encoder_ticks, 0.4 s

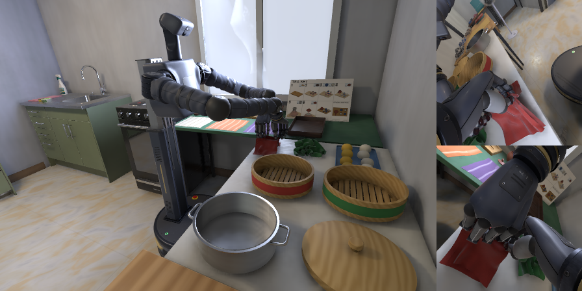R joints 76 14 -92 74 96 -48 -29, 546 80 77, 0 0 -100, 12 99 0, 0, tips 15 43 122, 20 58 125, 4 57 125, -12 53 122, -28 55 109. L joints 53 41 -63 102 90 -69 -48, 459 94 77, 0 0 -100, 11 99 0, 0, tips 15 -45 122, 22 -58 125, 4 -57 125, -13 -54 122, -28 -55 109. Torso joints 681. Base. Camera 708 -1027 521, -38 84 -39, 92 38 -8
2915,2205,1000,2893,3135,1505,1716,0,15,43,122,20,58,125,4,57,125,-12,53,122,-28,55,109,2649,2519,1330,3204,3073,1259,1504,0,15,-45,122,22,-58,125,4,-57,125,-13,-54,122,-28,-55,109,681,0,0,2048

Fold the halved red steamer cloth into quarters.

2957,2213,1006,2918,3154,1480,1741,0,19,67,110,20,43,119,4,50,122,-12,54,122,-28,55,109,2682,2523,1348,3227,3096,1225,1538,0,19,-68,110,20,-42,119,4,-50,121,-13,-54,121,-28,-54,109,681,0,0,2048
